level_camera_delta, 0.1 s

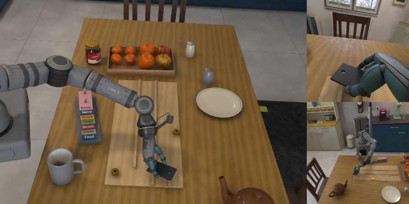R 77 971 815, 53 81 -25, -43 0 -90, 30, tips 12 10 105, 13 69 105, 5 37 54. Base. Camera 1027, 3 64 77, 100 -5 0

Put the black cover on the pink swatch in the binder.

R484461519500487500486t502524496i502477496m500501498 B500500500
